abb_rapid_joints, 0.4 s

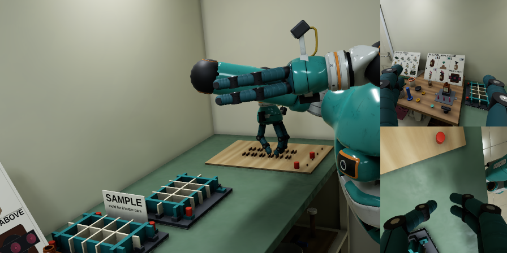R joints 126 40 101 142 74 81 -87, 133 -455 907, 1 13 -99, -43 90 12, 21, tips 0 -20 145, 12 18 146, -12 18 146. L joints 73 76 2 133 -119 63 -50, 512 169 1260, 86 -50 -7, -51 -86 -8, 126, tips 0 75 145, 12 -74 147, -12 -74 147. Torso joints 403. Base. Camera 789 851 1394, -27 -93 -25, -94 31 -11
T_ROB_R: MoveAbsJ [126.5,39.6,101.3,141.9,73.7,80.9,-87.1], vmax, fine, tool0;
T_ROB_R: g_MoveTo 20.6;
T_ROB_R: Set_thumb [0.0,-19.6,145.2];
T_ROB_R: Set_index [11.5,17.9,146.1];
T_ROB_R: Set_middle [-11.5,18.4,146.4];
T_ROB_L: MoveAbsJ [73.0,75.8,2.0,133.5,-118.6,63.5,-50.5], vmax, fine, tool0;
T_ROB_L: g_MoveTo 126.1;
T_ROB_L: Set_thumb [0.0,75.1,145.4];
T_ROB_L: Set_index [11.5,-74.1,146.5];
T_ROB_L: Set_middle [-11.5,-74.1,146.5];
Set_torso [402.7];
Set_base [0.0,0.0,0.0];

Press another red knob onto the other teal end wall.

T_ROB_R: MoveAbsJ [122.8,60.3,99.8,134.8,72.2,81.7,-84.1], vmax, fine, tool0;
T_ROB_R: Set_thumb [0.0,-19.7,145.1];
T_ROB_R: Set_index [11.5,18.1,146.1];
T_ROB_R: Set_middle [-11.5,18.6,146.4];
T_ROB_L: MoveAbsJ [73.1,75.8,1.9,133.5,-118.6,63.5,-50.4], vmax, fine, tool0;
